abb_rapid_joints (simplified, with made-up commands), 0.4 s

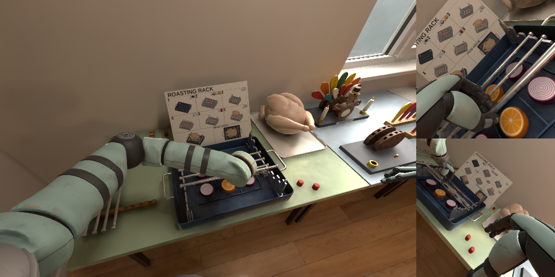R joints 16 68 10 105 124 -93 9, 441 -368 252, -5 19 -98, 77 64 9, 80, tips 12 -7 104, 17 85 105, 3 85 106. L joints 74 32 -79 100 75 -116 153, 498 54 104, 2 -3 -100, -89 -46 -1, 5, tips 13 -29 105, 19 -46 103, 4 -47 102. Torso joints 257. Base. Head 16 37. Camera 136 21 629, 70 22 -68, 27 -96 -3
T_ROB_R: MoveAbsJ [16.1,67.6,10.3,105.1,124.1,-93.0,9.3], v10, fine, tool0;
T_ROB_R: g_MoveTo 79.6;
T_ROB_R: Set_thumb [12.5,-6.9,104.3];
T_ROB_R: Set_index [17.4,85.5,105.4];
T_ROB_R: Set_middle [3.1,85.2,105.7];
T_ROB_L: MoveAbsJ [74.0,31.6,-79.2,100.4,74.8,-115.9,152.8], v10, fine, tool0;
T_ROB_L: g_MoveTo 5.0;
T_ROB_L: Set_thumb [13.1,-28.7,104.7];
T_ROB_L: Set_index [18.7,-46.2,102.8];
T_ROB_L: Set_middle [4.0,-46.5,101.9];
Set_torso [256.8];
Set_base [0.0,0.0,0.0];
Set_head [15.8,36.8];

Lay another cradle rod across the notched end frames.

T_ROB_R: MoveAbsJ [16.1,67.5,10.4,105.0,124.1,-93.0,9.2], v10, fine, tool0;
T_ROB_R: g_MoveTo 79.8;
T_ROB_R: Set_thumb [12.5,-7.1,104.8];
T_ROB_R: Set_middle [3.2,85.4,105.7];
T_ROB_L: MoveAbsJ [73.7,30.7,-79.5,98.7,75.3,-116.2,153.4], v20, fine, tool0;
T_ROB_L: g_MoveTo 0.0;
T_ROB_L: Set_thumb [13.2,-40.9,100.6];
T_ROB_L: Set_index [17.9,-40.2,100.2];
T_ROB_L: Set_middle [3.4,-42.4,98.8];
Set_base [-0.2,-0.1,0.0];
